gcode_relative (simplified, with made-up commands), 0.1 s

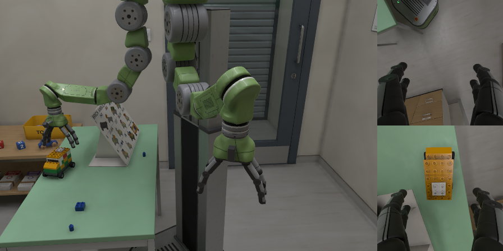R 395 -412 849, 0 3 -100, 73 -69 -2, 126, tips 19 -74 147, 18 73 146, -18 74 146, -18 -74 147. L 179 554 1066, 0 0 -100, -65 76 0, 126, tips 18 74 147, 18 -74 147, -18 -74 147, -18 74 147. Base. Camera 611 1027 1507, -50 -77 -40, -84 55 0

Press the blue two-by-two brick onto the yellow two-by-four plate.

T1 G91 G1 X1.4 Y8.3 Z1.7 A0.0 B0.0 C2.7 S108.5
T1 M100 (thumb) 0.0 2.9 0.1
T1 M100 (index) 0.0 -3.6 0.1
T1 M100 (middle) 0.0 -3.3 0.1
T1 M100 (ring) 0.0 3.8 0.1
